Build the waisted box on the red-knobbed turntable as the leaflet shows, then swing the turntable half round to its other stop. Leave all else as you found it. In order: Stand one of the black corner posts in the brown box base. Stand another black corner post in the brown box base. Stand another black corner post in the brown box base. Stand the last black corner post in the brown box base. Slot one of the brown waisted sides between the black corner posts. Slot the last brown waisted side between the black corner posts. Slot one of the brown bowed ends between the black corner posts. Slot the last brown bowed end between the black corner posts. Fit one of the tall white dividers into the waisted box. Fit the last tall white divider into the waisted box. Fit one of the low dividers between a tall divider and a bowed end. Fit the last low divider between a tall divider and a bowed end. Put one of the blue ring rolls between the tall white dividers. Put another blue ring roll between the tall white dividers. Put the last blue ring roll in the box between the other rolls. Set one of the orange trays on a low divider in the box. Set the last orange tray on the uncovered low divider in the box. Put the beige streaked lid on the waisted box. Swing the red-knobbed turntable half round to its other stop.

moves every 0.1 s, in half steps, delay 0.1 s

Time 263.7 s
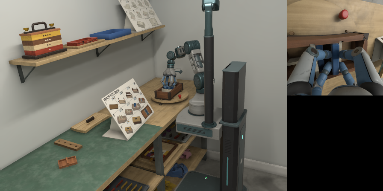C521 R535682760481594470405475482031t500476656i525500656m500525656r476500657e579596724

R493500488t500500499i501500500m500501500r499500500
R494498490t500498500i502500500m500503500r498500500
R494498490t500496500i504500500m500505500r496500500
R492502491503500498500i504500500r496500500
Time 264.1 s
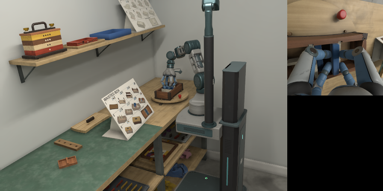C521 R534681759481594471405475482036t500473656i527500656m500528657r474500656e579595723

R492506491509500495500t500497500
R492508491517498490500i501500500r498500500e501492464
R494512490524498485500
R493514488527500483500t500499501
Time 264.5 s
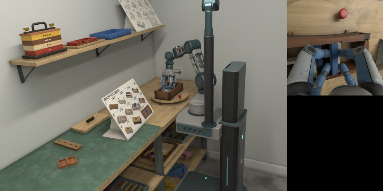C521 R533683758489598484403486480042t500470656i530500656m500531657r470500657e579593716

R493518488528500481500t500500501
R494524490526498482500i499500500r500500501
R495522491526498484500i497500499m500498500
R496514493519500489500r501500500
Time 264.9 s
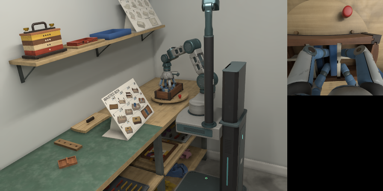C521 R533686757499600500402499478045t500469657i531500657m500532657r469500657e576591708

R497508495514500492500t500499500i499500500m500501500r498500500
R497508495t500491500i507500500m500507500r490500500
Rt500489500i510500500m500509500r489500499
Rt500490500r490500499
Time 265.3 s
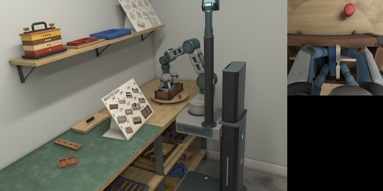C521 R533688757503600506402504478058t500461657i536500657m500538657r461500657e575590706

Rt500497500i504500501m500503500r497500500
hold
Rt500503500i496500500m500495499r504500500
R500496500t500504500i494500499m500493499r506500499
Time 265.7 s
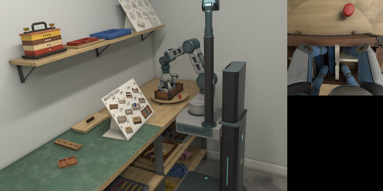C521 R533688757503600506402504478062t500458657i539500657m500540657r459500657e575590706

R500488500r506500499
R500480500t500500501i503500501m500504501r499500501
R500474500i505500501r497500501
R500472500m500505501
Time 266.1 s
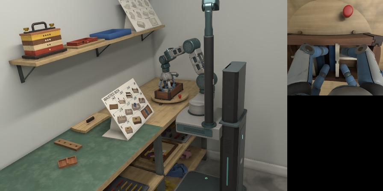C521 R533684757503600506402504478059t500460658i538500657m500538657r461500657e576589705

R500474500
R501476502
R501478502
R500484500
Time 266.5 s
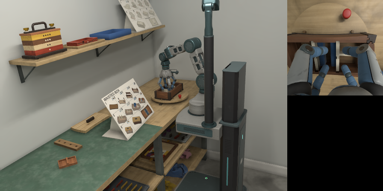C521 R533679757503600506402504479061t500460658i540500657m500540657r460500657e577588704

hold
hold
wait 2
R497496499499498498500t500505500i495500500m500495500r505500500
R483486492499492498500t500504499i495500499m500495499r505500499
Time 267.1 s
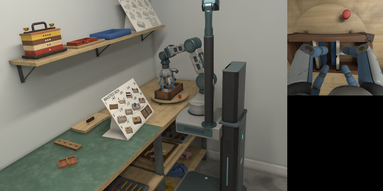C521 R533677757503600506403505478059t500461658i539500657m500539658r461500657e577588703

R462476481499484498500t500504500i496500500m500496500r504500500
R432474462497470499500t500504499i496500499m500496499r504500499
R405480448496456500500t500501500i501500500m500501500r499500500
R391488440496450500500i500500501m500500501r500500501
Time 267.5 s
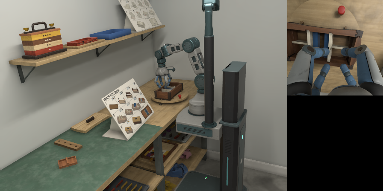C521 R519673750503600504409504458050t500466657i535500657m500535657r465500657e571588702

R390496438496448500500i500500501
R391510440494448501500
R394522441494450501500e431524507
R406536450497456502500
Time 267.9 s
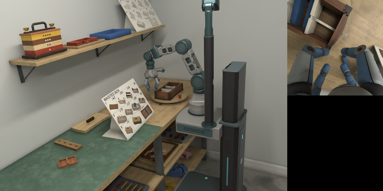C521 R496674737501600501431502427051t500465657i535500658m500535658r465500658e557591703

R425544457497464502500
R446542470497476502500
R465534481498484501500
R485518491
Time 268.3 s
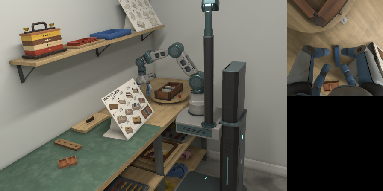C521 R484683730501600500447500415051t500465657i535500658m500535658r465500658e546595704

hold
R501500502
hold
hold
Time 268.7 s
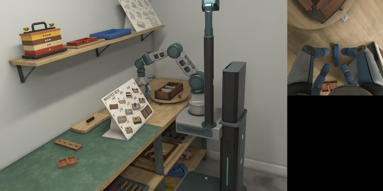C521 R483683730501600500448500415051t500465657i535500658m500535658r465500658e546595704

R487518494501500502500
R476538487
R473552486
R480556491
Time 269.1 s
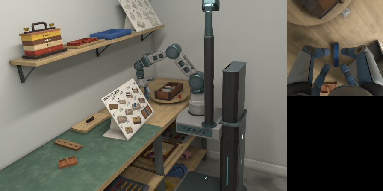C521 R479690728500600500448500415051t500465657i535500658m500535658r465500658e542598704

R491548496
R496538498t500505500i494500500m500494500r506500500
R499520498
R502506499t500505500i494500500m500493500r507500500
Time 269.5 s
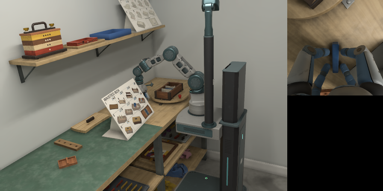C521 R478698727500600500448500415044t500469657i531500658m500531658r469500658e538600705

Rt500505500i494500500m500493500r506500500
Rt500505500i494500500m500494500r506500500
Rt500505500i494500500m500493500r506500500
Rt500505500i494500499m500498499r502500499
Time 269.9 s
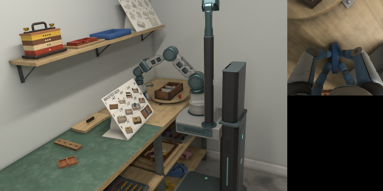C521 R478698727500600500448500415032t500474658i525500658m500525659r475500658e538600705

Rt500502499i496500498m500495498r505500498
Rt500504497i492500496m500490495r510500495
Rt500507496i487500494m500486494r514500494
hold
R500492500
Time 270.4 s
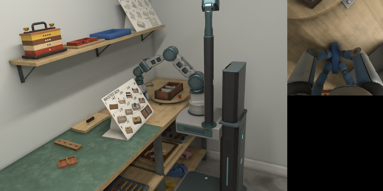C521 R478698727500600500448500415029t500476657i523500657m500523658r476500657e538600705

R501480502
R508456505500502500500
R515430509500506500500
R529406517500512500500
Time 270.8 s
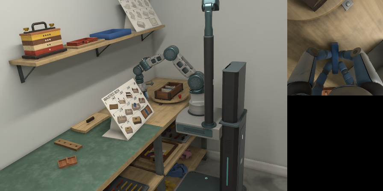C521 R479692728500600500447500415029t500476657i523500657m500523658r476500657e542597704

R542396526500516500500
R561404538500524500500e563476499
R576424547499530498500
R591452557499534498500
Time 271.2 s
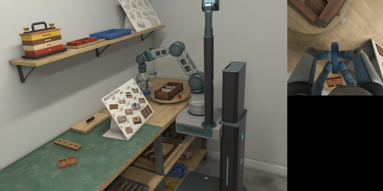C521 R489672734499600501435500424029t500476657i523500657m500523658r476500657e555591703

R599476562499538498500
R605492565500542500500
R608498565500542500500
R605504565500540500500
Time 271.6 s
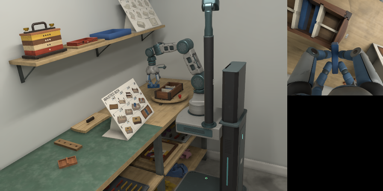C521 R511667747499600500417500445029t500476657i523500657m500523658r476500657e569588704

R601508562499540498500
R594512558499536498500
R580518550500530500500
R552524532502520499500
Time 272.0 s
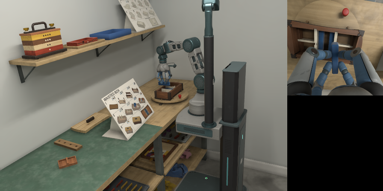C521 R531669760500600500405499470029t500476657i523500657m500523658r476500657e578588706

R527526517502512499500e511510510
R509518506
hold
hold
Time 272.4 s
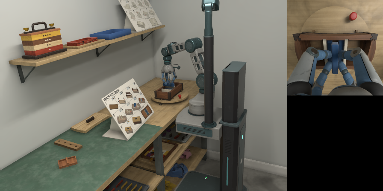C521 R537673763500600500403500477029t500476657i523500657m500523658r476500657e579589707

hold
hold
hold
R499502498
R501504497
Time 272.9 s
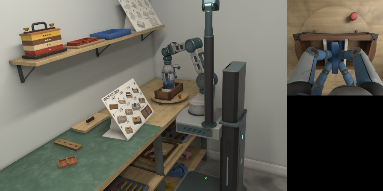C521 R537673763500600500403500477029t500476657i523500657m500523658r476500657e579589707

R501508497
R500510500
R500510500
R500510500
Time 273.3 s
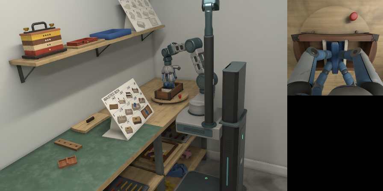C521 R537675763500600500403500477029t500476657i523500657m500523658r476500657e579589707

R499512498
R499512498
R500512500
R500510500
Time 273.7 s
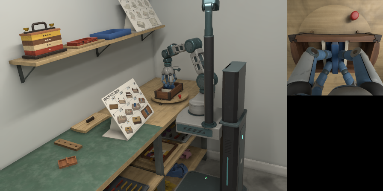C521 R537678763500600500403500477029t500476657i523500657m500523658r476500657e579590708

R500512500
R500512500
R500510500
R500510500
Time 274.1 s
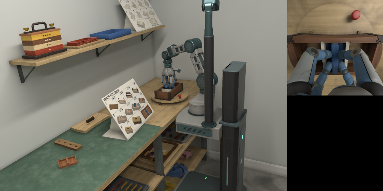C521 R537680763500600500403500477029t500476657i523500657m500523658r476500657e578590708

R500512500
R500512500m499487494
hold
hold
